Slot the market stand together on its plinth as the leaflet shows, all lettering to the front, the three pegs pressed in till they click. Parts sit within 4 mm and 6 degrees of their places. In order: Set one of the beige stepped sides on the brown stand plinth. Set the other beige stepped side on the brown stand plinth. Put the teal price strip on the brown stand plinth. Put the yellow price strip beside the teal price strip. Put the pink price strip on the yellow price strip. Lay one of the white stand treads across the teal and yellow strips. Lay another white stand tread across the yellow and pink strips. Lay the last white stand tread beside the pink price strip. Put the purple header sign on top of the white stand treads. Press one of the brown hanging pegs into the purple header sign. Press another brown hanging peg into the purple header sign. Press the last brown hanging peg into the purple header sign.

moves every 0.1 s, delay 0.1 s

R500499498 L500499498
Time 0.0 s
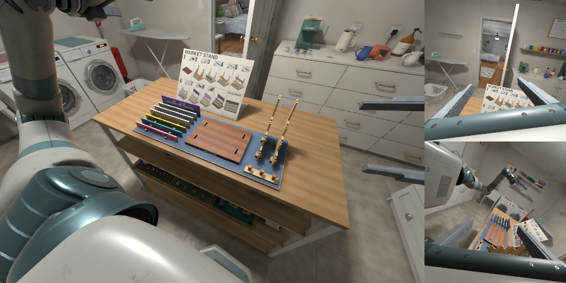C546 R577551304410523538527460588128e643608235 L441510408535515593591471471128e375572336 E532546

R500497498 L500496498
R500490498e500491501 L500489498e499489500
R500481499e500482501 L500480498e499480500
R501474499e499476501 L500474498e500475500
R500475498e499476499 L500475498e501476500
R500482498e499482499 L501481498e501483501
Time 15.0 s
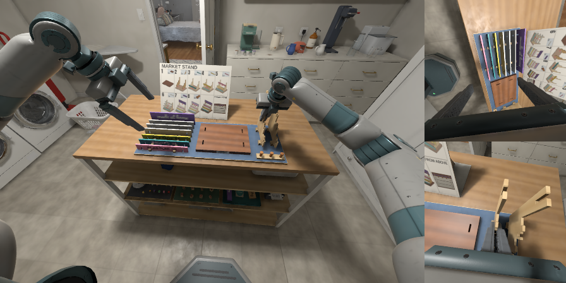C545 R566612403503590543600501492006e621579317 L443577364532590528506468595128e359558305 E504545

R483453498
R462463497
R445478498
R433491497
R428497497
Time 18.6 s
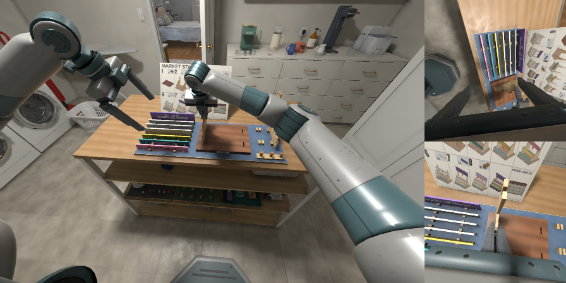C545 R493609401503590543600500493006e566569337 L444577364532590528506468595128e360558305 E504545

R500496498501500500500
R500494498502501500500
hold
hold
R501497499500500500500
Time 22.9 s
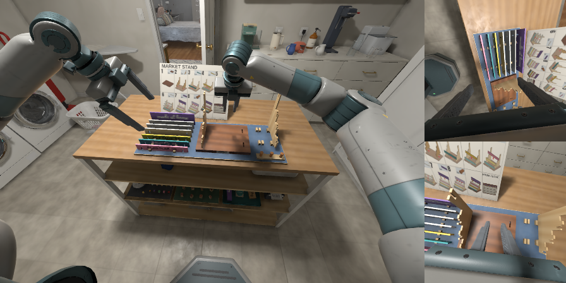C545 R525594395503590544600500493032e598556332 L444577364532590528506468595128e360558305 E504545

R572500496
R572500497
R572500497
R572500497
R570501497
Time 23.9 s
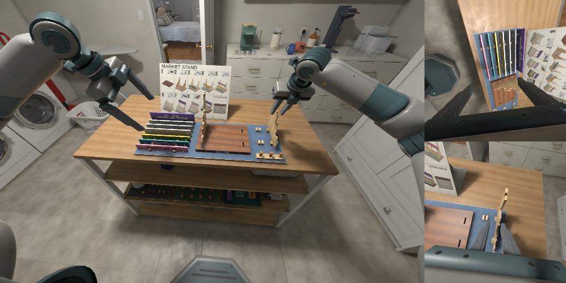C545 R578598395503590543600500493032e635561310 L443577364532590528506468595128e359558305 E504545

R504533515
R501530513
R501525511
R501516506
R501508503
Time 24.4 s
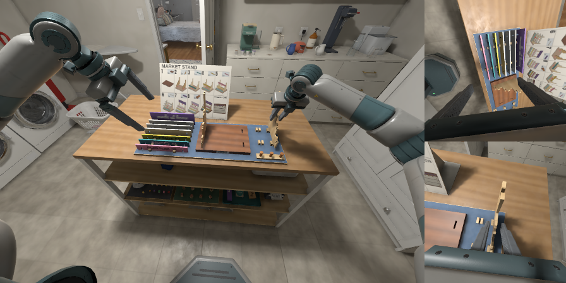C545 R581612401503590543600500493032e634568310 L443577364532590528506468595128e359558305 E504545

hold
R500500499
hold
hold
hold
R500499499500500500468
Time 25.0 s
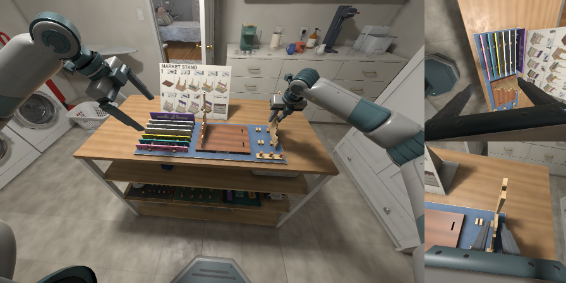C545 R581614402503590543600500493032e634569310 L443577364532590528506468595128e359558305 E504545

hold
hold
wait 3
R501486499
R499473499
R491458498
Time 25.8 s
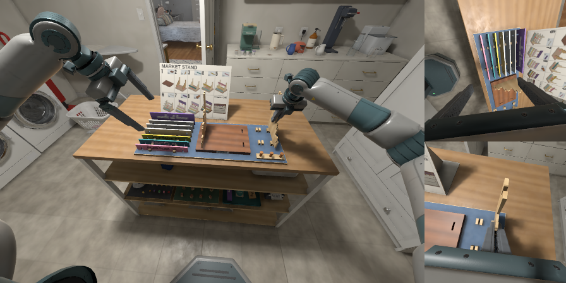C545 R581613402503590543600500493006e634569310 L443577364532590528506468595128e359558305 E504545

R480454496
R461464494e477481521
R444479492e468487526
R432493491e461494529
R428500490
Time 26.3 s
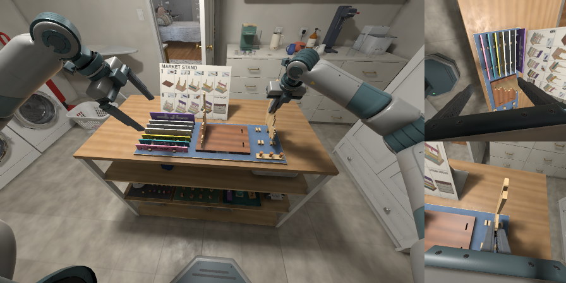C545 R570599401503590543600500493006e628562316 L443578364532590528506468595128e359558305 E504545

R432507491
R440514492
R459521493
R478523496500499501500
R493518497
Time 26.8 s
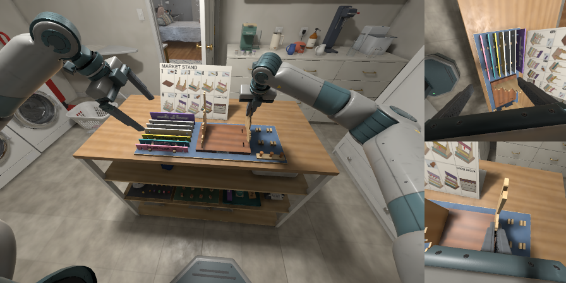C545 R544603398504590543600499493006e613563325 L443577364532590528506468595128e360558305 E504545

hold
hold
hold
hold
R501500499
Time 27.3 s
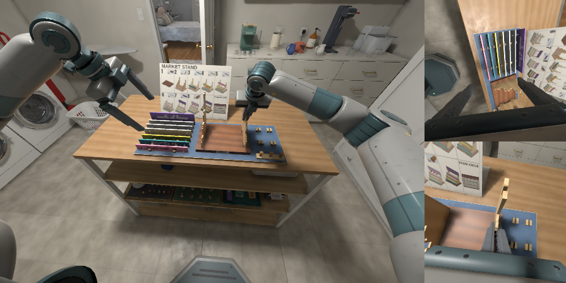C545 R542608397502590543600500493006e612566325 L443577364532590528506468595128e359558305 E504545

R501503499500501499500
R501505499
R501506499
R501506499
R501506499
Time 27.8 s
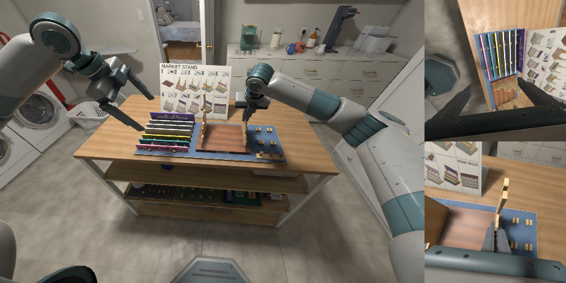C545 R542609397504590543600499493006e611566325 L443577364532590528506468595128e359558305 E504545

R501506499
R501506499
R501506499
R501506498
R501505498
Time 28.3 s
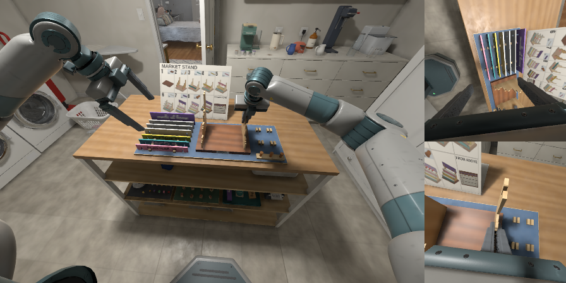C545 R542612397504590543600499493006e611568325 L443577364532590528506468595128e359558305 E504545

hold
hold
hold
hold
R500500499500500500526
hold
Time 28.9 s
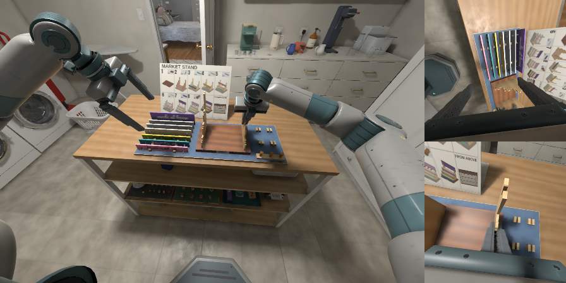C545 R543613397504590543600499493006e612569325 L443577364532590528506468595128e359558305 E504545

hold
R501499499
hold
hold
hold
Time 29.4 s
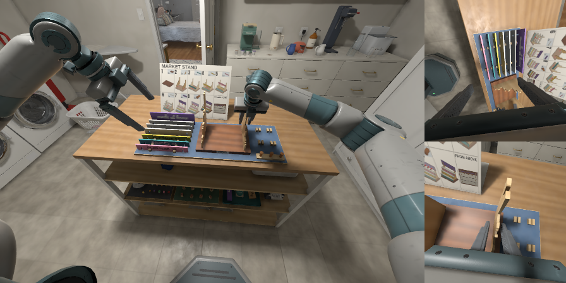C545 R542614397504590543600499493032e611569325 L443577364532590528506468595128e359558305 E504545

R501487496 L501509502498500500460
R500474492 L502521506495500499460
R501457487 L502537512491501498460
R505449482 L502548516489501498460
R519454474 L502557519487501498460
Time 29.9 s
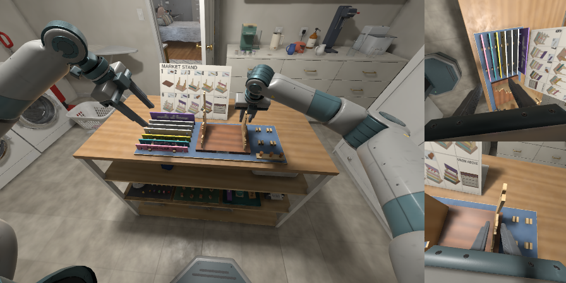C545 R542607396504590543600499493032e612566325 L444583366533591524506473596073e360560305 E504545

R535466467 L503561520486501498473
R551481462 L504562520486501497500
R559491460 L504561519487501497500
R560497461 L503558516489500498500
R557500463 L501554512492500499500
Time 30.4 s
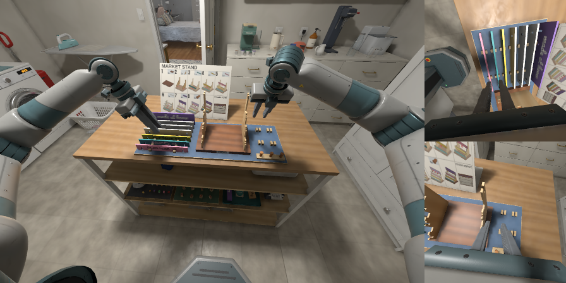C545 R556594383504590544600500493032e626560317 L444607374537593504507492599020e366572310 E504545

R547500469e539499464 L500547507495500500500
R536500476e530498471 L500540503e505515500
R521500485 L500533501
L500526500
R503500497 L500517499
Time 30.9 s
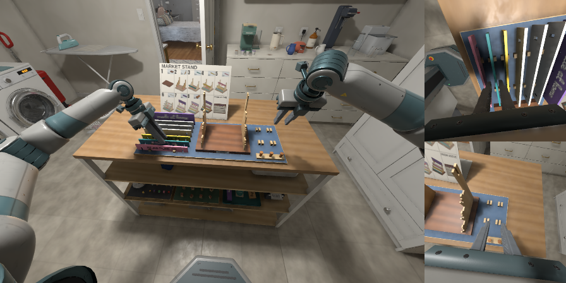C545 R574594372504590544600500493032e642560303 L444627378538592497508500600020e369579312 E504545

L500509499
hold
hold
hold
L500498499500500500479
hold
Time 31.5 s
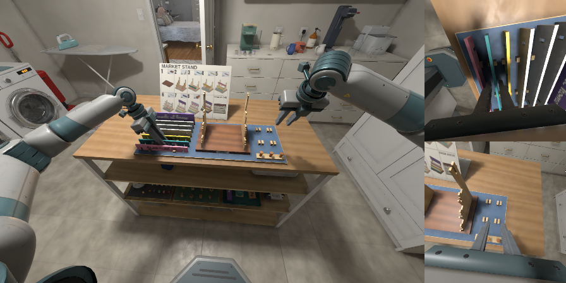C545 R574594372504590543600499493032e642560303 L444631378538592497508500600020e369581311 E504545

hold
hold
hold
hold
hold
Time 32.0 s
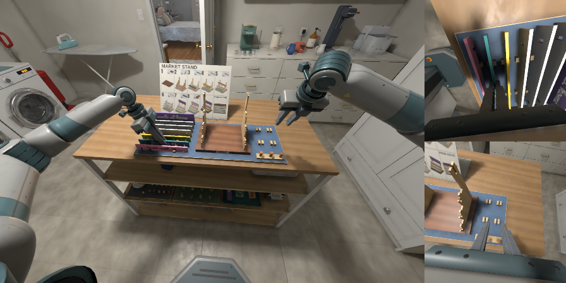C545 R574594372504590543600499493032e642560303 L444631378538592497507500600005e369581311 E504545

L501487498
L501474498
L502456496
L507448493
L524453490
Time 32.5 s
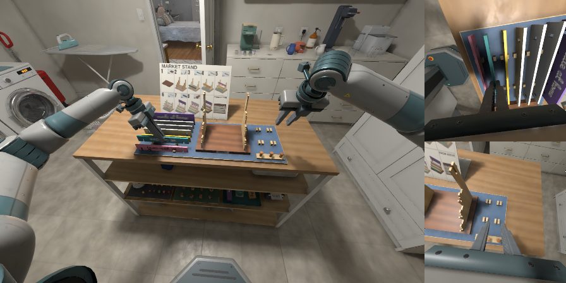C545 R574594372504590543600499493032e642560303 L445623377538592497508500600005e369579312 E504545

L544466489
L561481489
L570490491e537499531
L573496492
L574498493
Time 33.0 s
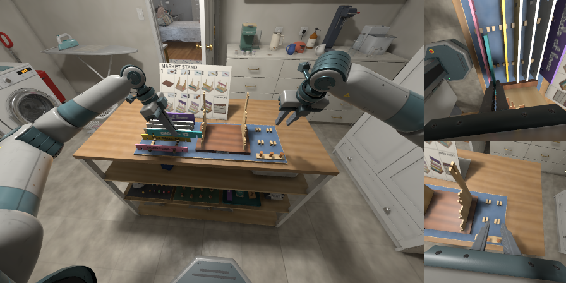C545 R574594372504590543600499493032e642560303 L465612374538593497508500600005e377575320 E504545

L574499493
L573499493
L573499493
L573498493
L571499493
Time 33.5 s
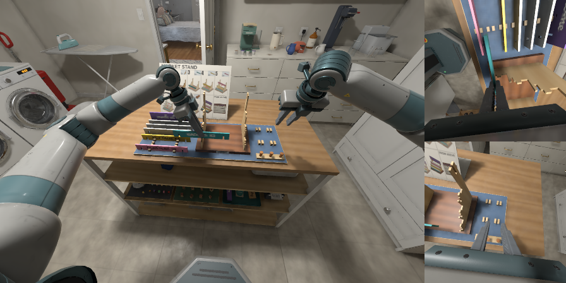C545 R574594372504590543600499493032e642560303 L494612372538593497508501600005e397576332 E504545

L565501493
L548507494
L529512496
L513512498
L504507499
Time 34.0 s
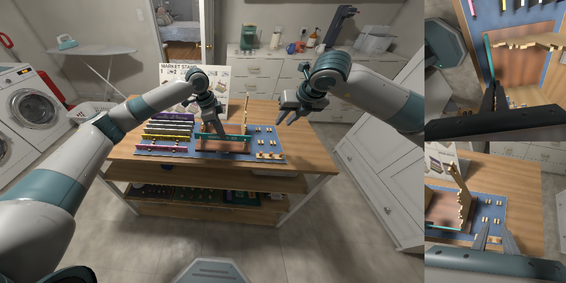C545 R574594371504590543600500493032e642560303 L516614370538593497508500600005e415577339 E504545

hold
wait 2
L499500499
L498502499
L498504499500500499500
L498505499
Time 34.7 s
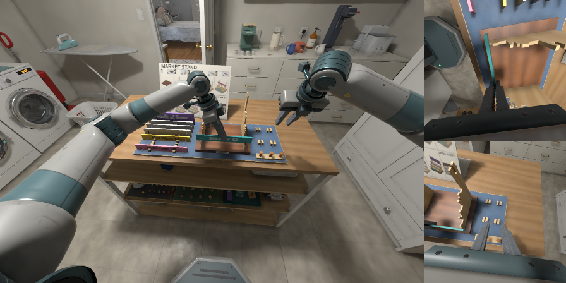C545 R574594372504590543600500493032e642560303 L517616370538592497508500600005e416579339 E504545

L499506499
L499506499
L499506499
L499506499
L499506499
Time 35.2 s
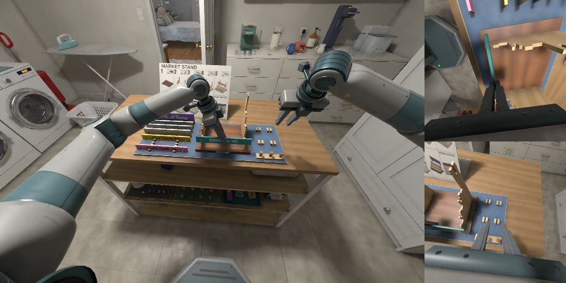C545 R574594372504590543600500493032e642560303 L516619370539592497508500600005e416581338 E504545

L499506499
L499506499
L499506499
L499506499
L500506499
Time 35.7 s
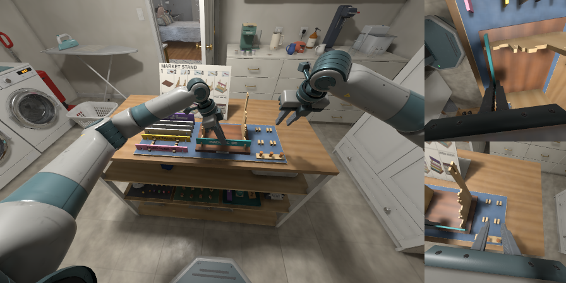C545 R574594372504590543600500493032e642560303 L516622370539592497508500600005e415582338 E504545

L500506499
L500506499
L499506499
L499506499
L499505499
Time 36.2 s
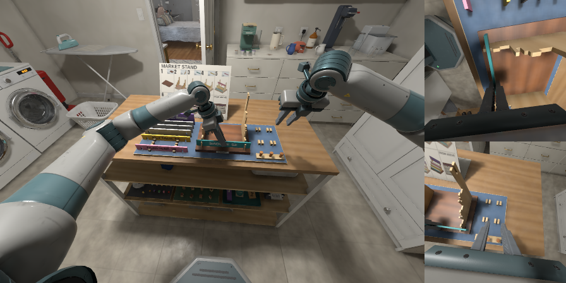C545 R574594372504590543600500493032e642560303 L516624370539592497508500600005e416584337 E504545

hold
hold
hold
hold
hold
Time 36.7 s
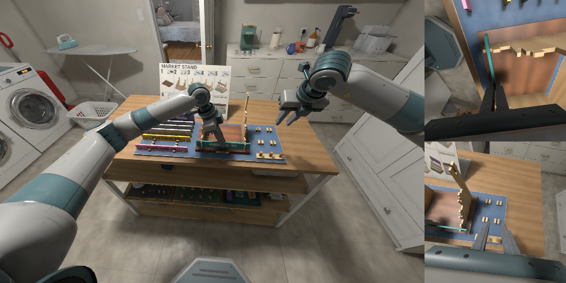C545 R574594372504590543600500493032e642560303 L516626370538592497508500600005e416584337 E504545

L500500499500500499516
hold
hold
hold
hold
hold
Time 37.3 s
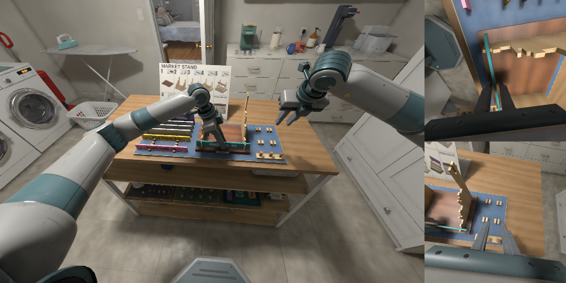C545 R574594372504590543600500493032e642560303 L517626370539592497508500600021e415585337 E504545

L499499499
hold
L498499499
Le499496501
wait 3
L496487499
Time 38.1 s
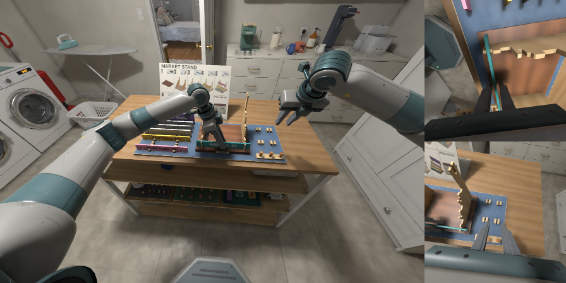C545 R574594372504590543600500493032e642560303 L516626370539592497508500600021e415584337 E504545

L492475499
L484460500
L474455501
L457463502
L443477504
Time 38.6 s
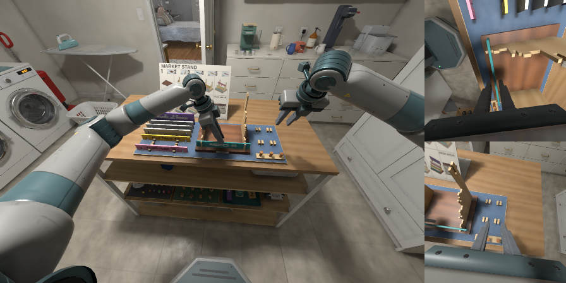C545 R574594371504590543600500493032e642560303 L512616370539592497507500600021e412578338 E504545

L433490504
L429496505
L427499506
L428501508500500499500
L429504512
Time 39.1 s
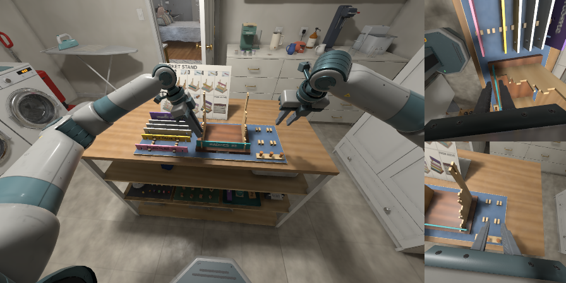C545 R574594372504590543600500493032e642560303 L487610372539592497507500600021e393576330 E504545

L431508516
L433512522e471498479
L437515526500500500500
L442520527
L450526524500500500500
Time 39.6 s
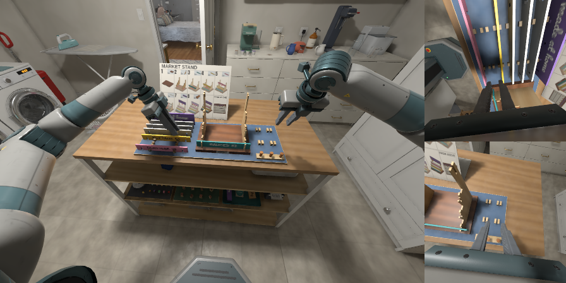C545 R574594372504590543600500493032e642560303 L459614380540591497508500600021e378576320 E504545

L464532517
L479534510
L491533504
L497528501
L500518499
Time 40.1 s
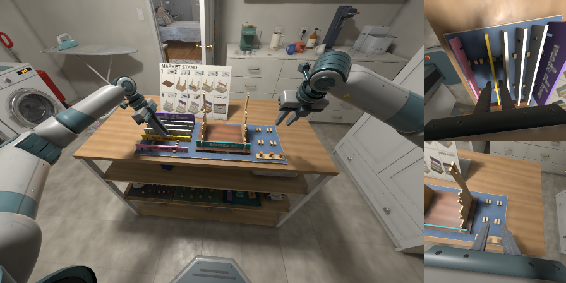C545 R574595372504590543600499493032e642560303 L445627387541591496508500600021e375580316 E504545

L501509499
hold
hold
hold
hold
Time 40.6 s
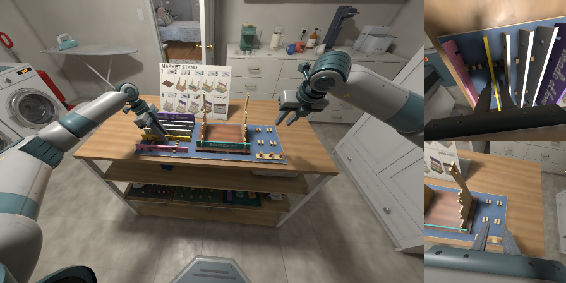C545 R574595372504590543600499493032e642560303 L445632387540591497508500600021e375582316 E504545

hold
hold
L501499499
hold
hold
L500499499500500500479
hold
hold
L501499499
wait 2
L500487498
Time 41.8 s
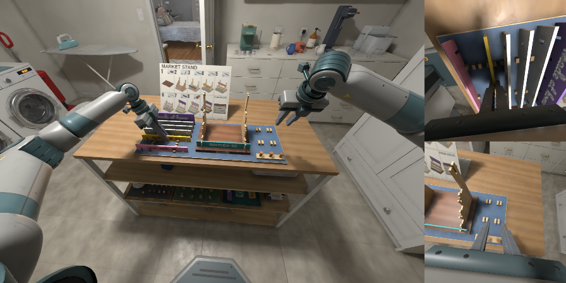C545 R574595372504590543600499493032e642560303 L445632387540591497508500600005e375582316 E504545

L500474498
L501458499
L503448500e503476510
L507440501e507472514
L515438501e512471517
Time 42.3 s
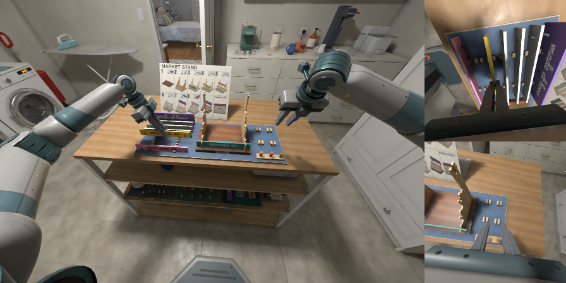C545 R574595372504590543600499493032e642560303 L445621387540591497507500600005e375578317 E504545

L531449500
L548464497
L562481495
L569491494
L571496493
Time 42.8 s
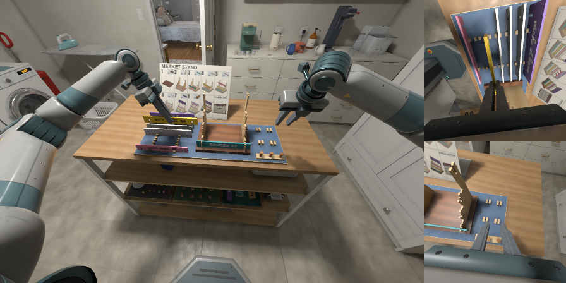C545 R574595372504590543600499493032e642560303 L459603387540592497508500600005e383569325 E504545

L571498493e541501523
L571498493
L571499493
L571498493
L570499493
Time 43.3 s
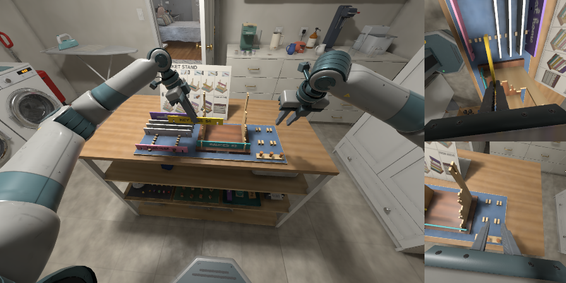C545 R574594371504590543600499493032e642560303 L488602385540592497508500600005e400569335 E504545

L568499493
L562501493
L546507495
L528513496
L512512498
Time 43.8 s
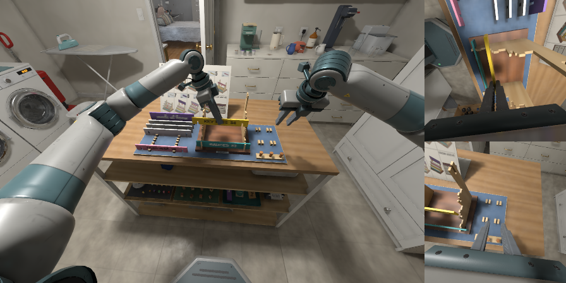C545 R574594371504590543600500493032e642560303 L514603382540592496508500600005e419569342 E504545

hold
hold
hold
hold
hold
hold
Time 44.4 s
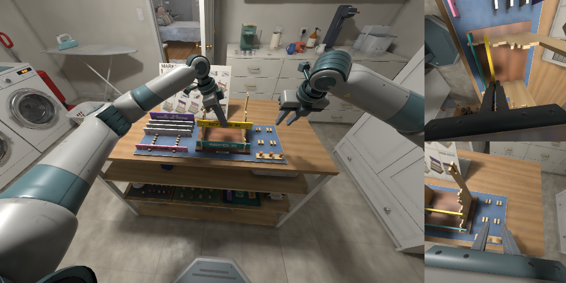C545 R574594371504590543600500493032e642560303 L517606382540591497508500600005e421571342 E504545

L498499499
L497499499
hold
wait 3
L500500499
L500502499
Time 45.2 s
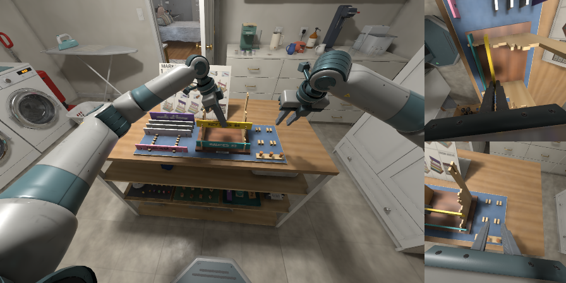C545 R574594371504590543600500493032e642560303 L517606382540591497508500600005e421571342 E504545

L500504499
L500506499500500499500e498502499
L500506499e498502499
L499506499
L499505499
